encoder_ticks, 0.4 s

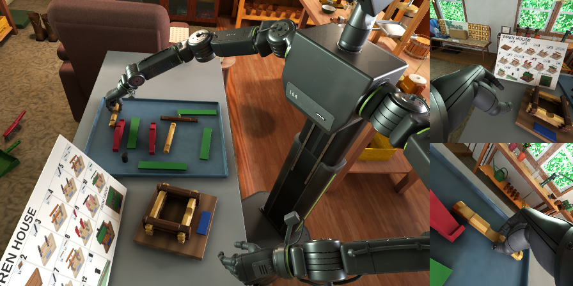R joints 50 57 -73 41 76 -27 20, 557 -595 23, 0 0 -100, 88 -48 0, 8, tips 13 25 105, 13 55 106, 5 37 62, -8 34 55, -18 33 50. L joints 99 67 -116 101 116 -18 29, 565 223 246, 0 -71 -70, -100 0 1, 18, tips 13 -18 104, 13 -61 105, 5 -37 62, -8 -34 56, -18 -33 50. Torso joints 846. Base. Camera 793 385 861, -44 -53 -72, -83 55 11
2621,2693,1216,2514,2915,1743,2273,8,13,25,105,13,55,106,5,37,62,-8,34,55,-18,33,50,3172,2809,730,3200,3363,1840,2379,18,13,-18,104,13,-61,105,5,-37,62,-8,-34,56,-18,-33,50,846,0,0,2048

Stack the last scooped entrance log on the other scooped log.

2622,2694,1216,2514,2914,1743,2274,0,13,37,101,14,44,102,5,37,59,-8,34,53,-17,33,48,3172,2809,730,3200,3364,1840,2379,18,13,-19,104,12,-61,105,5,-37,62,-8,-34,56,-18,-33,50,846,0,0,2048
